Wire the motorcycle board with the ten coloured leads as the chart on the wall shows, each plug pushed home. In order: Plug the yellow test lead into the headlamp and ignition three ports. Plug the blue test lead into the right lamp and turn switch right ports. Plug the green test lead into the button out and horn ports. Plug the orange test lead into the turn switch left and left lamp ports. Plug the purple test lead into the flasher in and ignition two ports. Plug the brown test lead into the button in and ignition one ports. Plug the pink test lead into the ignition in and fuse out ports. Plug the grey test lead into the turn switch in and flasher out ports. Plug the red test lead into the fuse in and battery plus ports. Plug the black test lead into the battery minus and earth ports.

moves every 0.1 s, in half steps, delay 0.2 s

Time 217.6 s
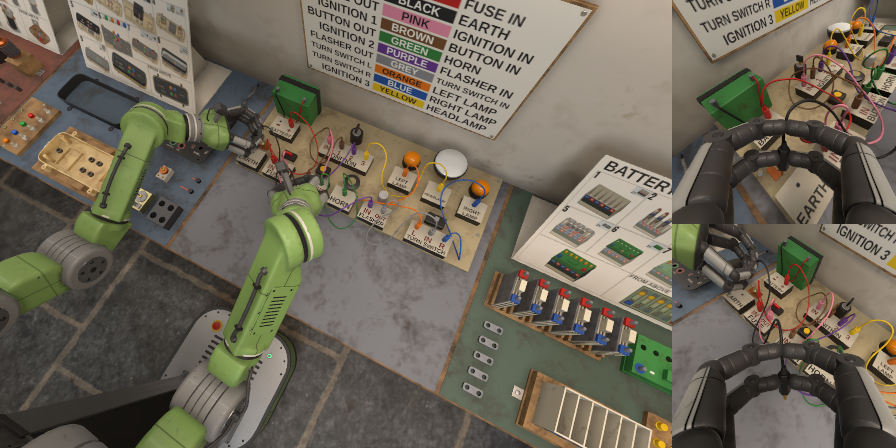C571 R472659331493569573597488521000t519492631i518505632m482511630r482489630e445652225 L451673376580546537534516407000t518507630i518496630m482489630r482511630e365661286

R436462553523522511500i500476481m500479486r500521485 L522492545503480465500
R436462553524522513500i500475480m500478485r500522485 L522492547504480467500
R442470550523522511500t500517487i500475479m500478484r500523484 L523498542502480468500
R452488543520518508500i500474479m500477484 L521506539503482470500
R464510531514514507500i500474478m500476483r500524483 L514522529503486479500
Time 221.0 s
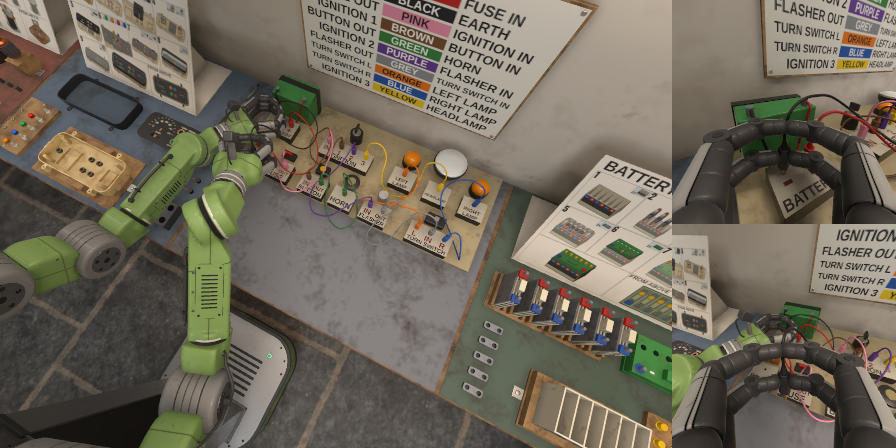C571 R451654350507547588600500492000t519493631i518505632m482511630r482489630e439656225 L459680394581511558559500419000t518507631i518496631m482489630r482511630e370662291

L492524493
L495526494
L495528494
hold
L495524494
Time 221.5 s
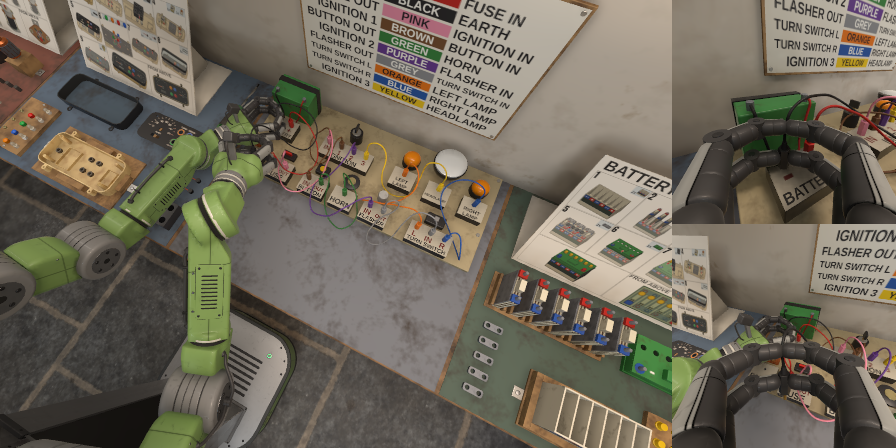C571 R451653350507547588600500492000t519493631i518505632m482511630r482489630e439656225 L459681394581510558559500419000t518507631i518496631m482489630r482511630e370663291

hold
hold
L497508495498500501500i500525480
L498500496500500500500t500489491i500517486m500517487r500482487
L498498496t500502498i500500496m500504496r500496496
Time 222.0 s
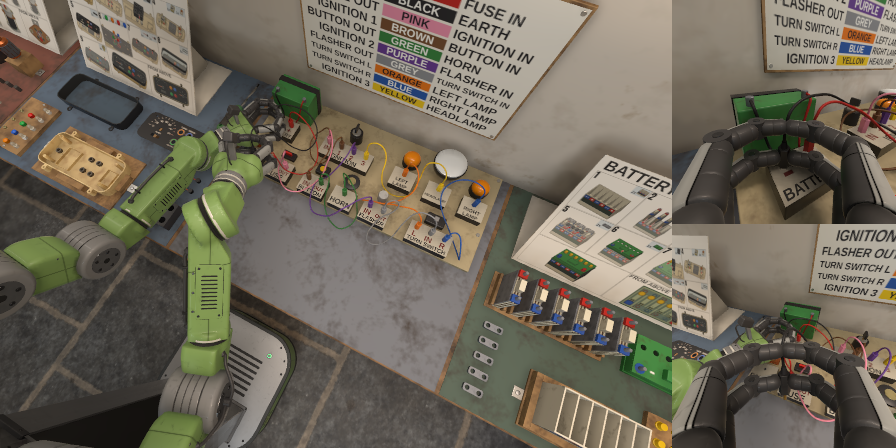C571 R451654350507547588600500492000t519493631i518505632m482511630r482488630e439656225 L459682394581510558559500419000t518507631i518496631m482489631r482511631e370663291

Lt500511500i500487499m500493499r500506499
L498498496t500513501i500484500m500491500r500508500
L496496495t501512501i500484501m500491501r500509501
R499498498 L482484486t500504500i500493501m500495501r500505501
R498500501 L465476477i500499501m500499501r500501501
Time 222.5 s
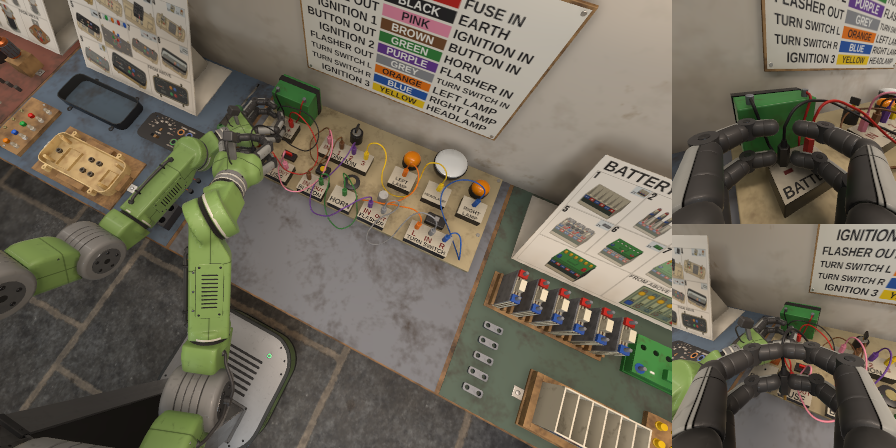C571 R451654350507547588600500492000t519493631i518505632m482511630r482489630e439656225 L458682393581510558559500419024t518520631i518480630m482481630r482519630e370663291

R493508508505502497500 L440470480
R485518520512504497500 L420464494t500499500
R478532537521506497500 L407468518
R471542551528508498500 L407472538
R469550559531510496500 L421480540
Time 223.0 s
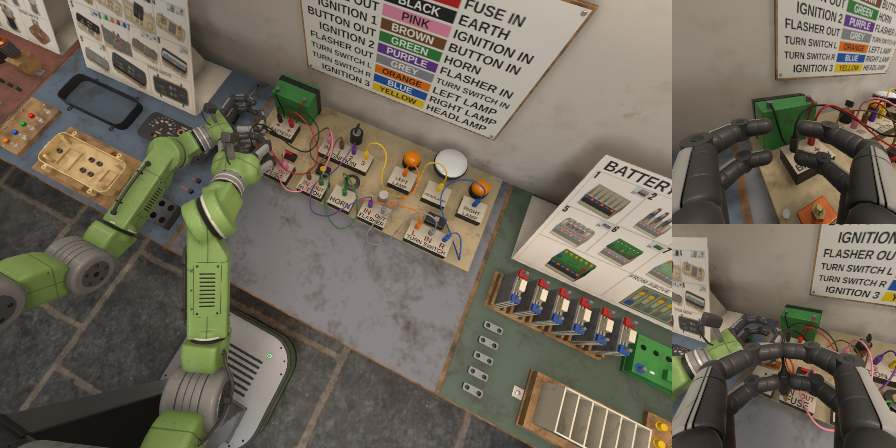C571 R449657355510540591599500490000t519493631i518505632m482511630r482489630e438658225 L442675392580510559559500419022t518519630i518481631m482481631r482519631e361667284

R466550558531510496500 L445484529
R468554549527508496500 L470492512
R473556537522504496500 L490494503
R483552519514502498500
R492542506 L501496497
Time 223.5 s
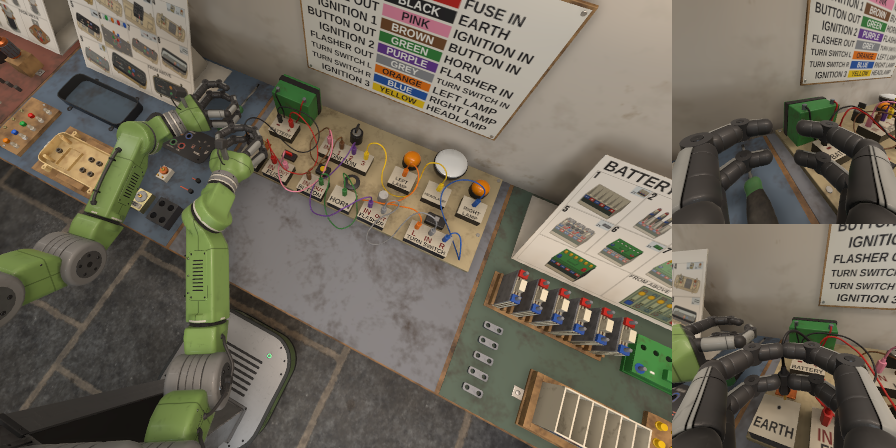C571 R442670369518517597598500482000t519493631i518505632m482511630r482488630e436665231 L429673398581510558559500419022t518519630i518481631m482481631r482519631e358666287

R500526500
R503512501
R503504501r500525482
R500502500
hold
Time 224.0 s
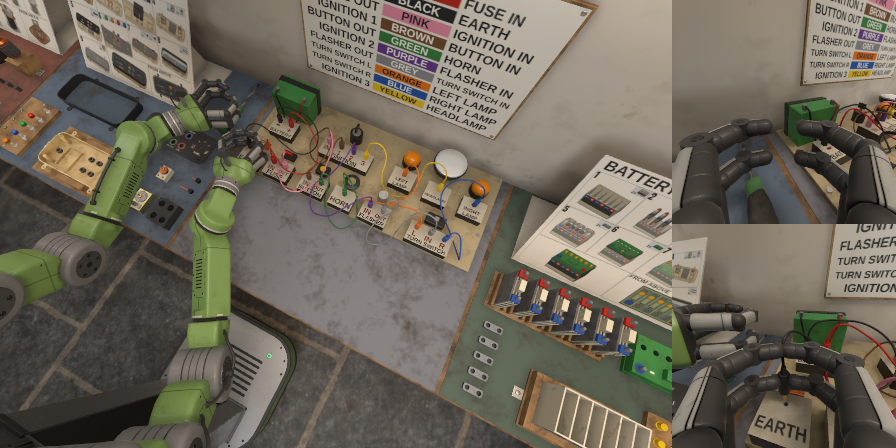C571 R441677371518514597598500482000t519493631i518505632m482511630r482488630e436666233 L429672398581510558559500419022t518519630i518481631m482481631r482519631e358666287

hold
R501498497
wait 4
R502498495
hold
hold
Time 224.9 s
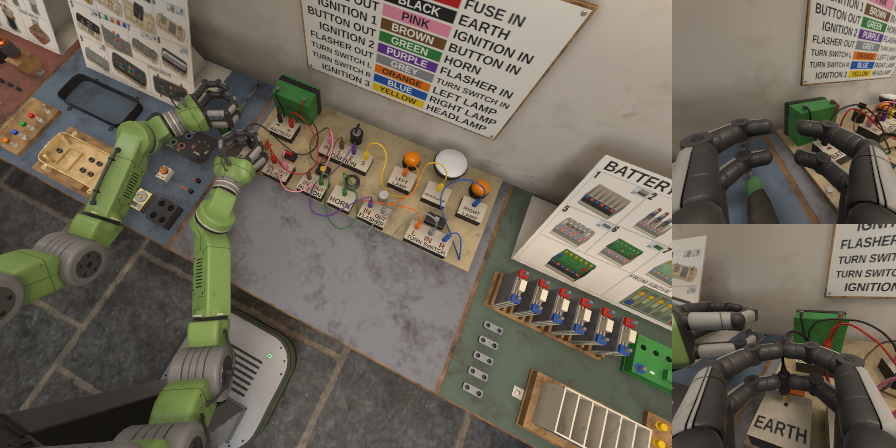C571 R441677371518515597598500482000t519493630i518505632m482511630r482488630e436666233 L429672398581510558559500419022t518519630i518481631m482481631r482519631e358666287

hold
R503502496
R502508495
R502510495
R500508496
R500508496
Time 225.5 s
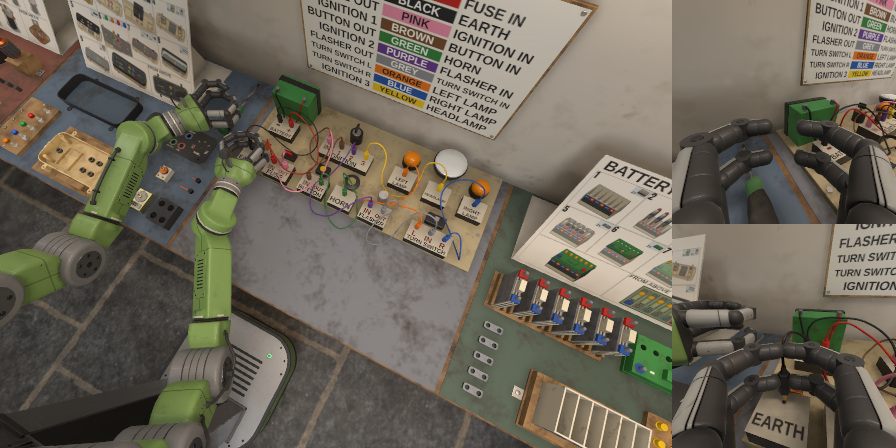C571 R441678370518515597598500482000t519493630i518505632m482511630r482488630e436667232 L429672398581510558559500419022t518519630i518481631m482481631r482519631e358666287

R499508494
hold
R502506495500500500500
Rm500476482
hold
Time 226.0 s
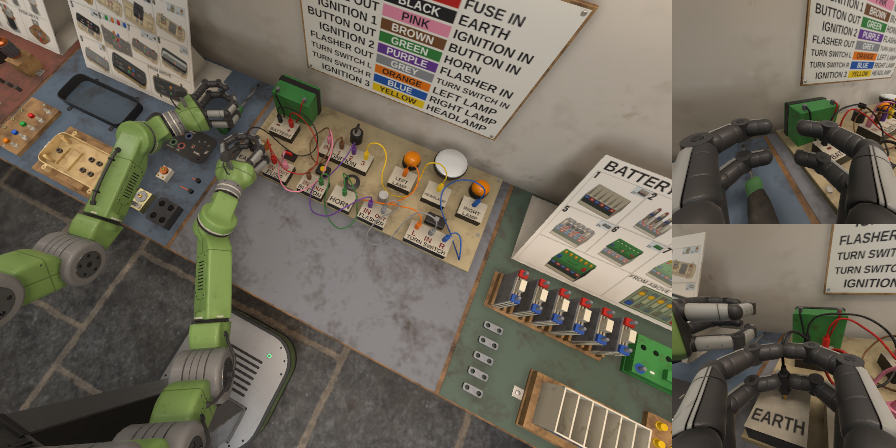C571 R441679370518514597598500482000t519493630i518505632m482511630r482488630e436667232 L429672398581510558559500419022t518519630i518481631m482481631r482519631e358666287

R500506496
hold
hold
hold
R499508489
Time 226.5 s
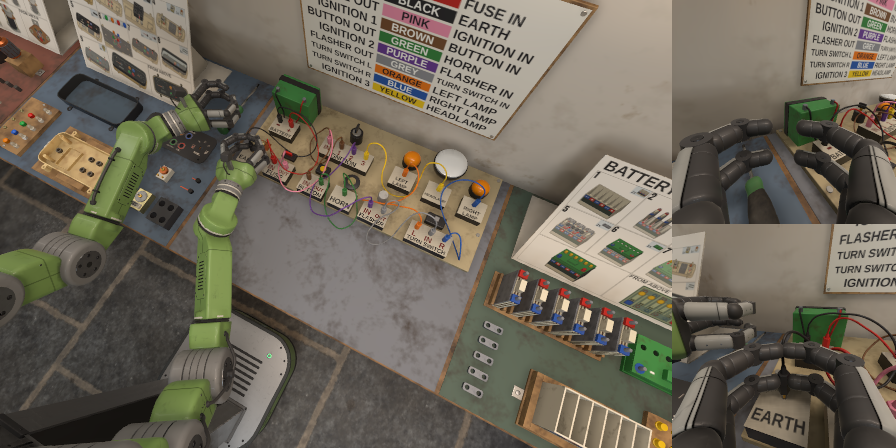C571 R441680370518514597598500482000t519493630i518505632m482511630r482488631e436667232 L429672398581510558559500419022t518519630i518481631m482481631r482519631e358666287

R500514487
R500522487
R500528487
R499526489
R500528491
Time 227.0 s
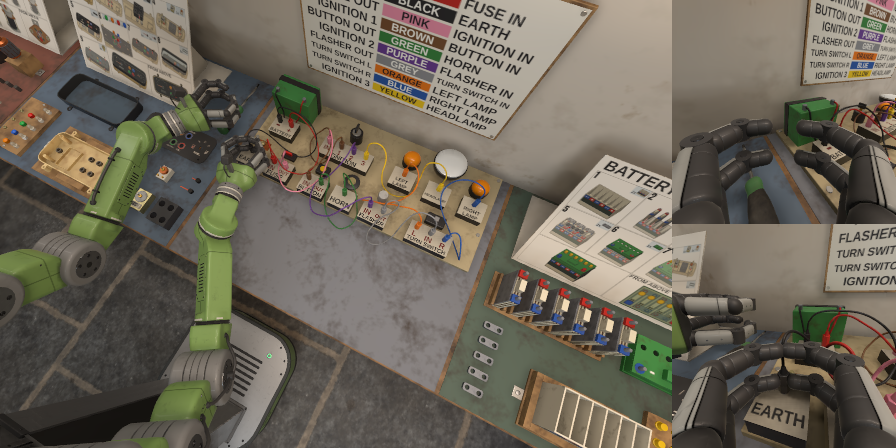C571 R441681369518513598598501482000t519493630i518505632m482511631r482488631e436668231 L429672398581510558559500419022t518519630i518481631m482481631r482519631e358666287

R502528490
R502526490
hold
hold
R502510495498500501500t499514489i500476480m500478484r500523483 L497494495
